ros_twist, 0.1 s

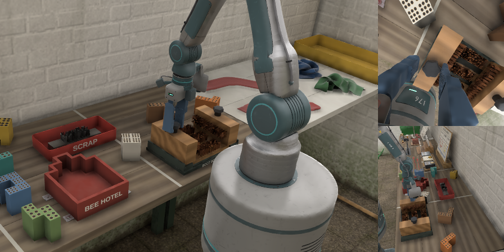R 393 10 132, 0 0 -100, 28 -96 0, 48. Base. Camera -560 900 843, 62 -62 -48, -66 -75 11

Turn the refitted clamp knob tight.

twist: {linear: {x: 0.043, y: 0.017, z: -0.001}, angular: {x: 0.04, y: 0.02, z: 2.22}}
gripper: {position: 0.048}
cmd_vel: {linear: {x: 0.000, y: 0.000}, angular: {z: 0.00}}
